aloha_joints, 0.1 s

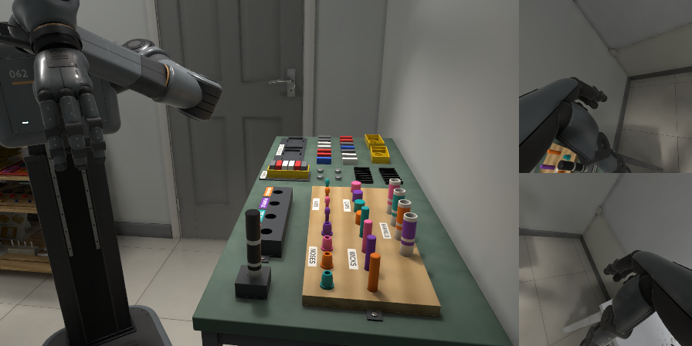R joints -15 56 43 135 69 -95 16, 405 -450 214, 0 0 -100, 100 0 0, 96, tips 17 -13 122, 29 106 123, 6 107 125, -18 107 121. L joints 71 27 -45 100 40 -104 65, 604 -25 264, 1 0 -100, -100 1 -1, 96, tips 17 13 122, 29 -106 123, 6 -107 125, -18 -107 121. Torso joints 654. Base. Camera 1193 -52 412, -82 46 -34, 50 86 -3
[1.242, 0.463, -0.778, 1.746, 0.705, -1.813, 1.137, 1.00, 0.017, 0.013, 0.122, 0.029, -0.106, 0.123, 0.006, -0.107, 0.125, -0.018, -0.107, 0.121, -0.254, 0.974, 0.748, 2.361, 1.204, -1.655, 0.276, 1.00, 0.017, -0.013, 0.122, 0.029, 0.106, 0.123, 0.006, 0.107, 0.125, -0.018, 0.107, 0.121, 0.654, 0.000, 0.000, 0.000]

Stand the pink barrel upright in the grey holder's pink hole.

[1.242, 0.463, -0.777, 1.746, 0.707, -1.814, 1.137, 1.00, 0.017, 0.013, 0.122, 0.029, -0.106, 0.123, 0.006, -0.107, 0.125, -0.018, -0.107, 0.121, -0.255, 0.974, 0.749, 2.361, 1.206, -1.657, 0.277, 1.00, 0.017, -0.013, 0.122, 0.029, 0.106, 0.124, 0.006, 0.107, 0.125, -0.018, 0.107, 0.121, 0.654, 0.050, 0.000, 0.001]
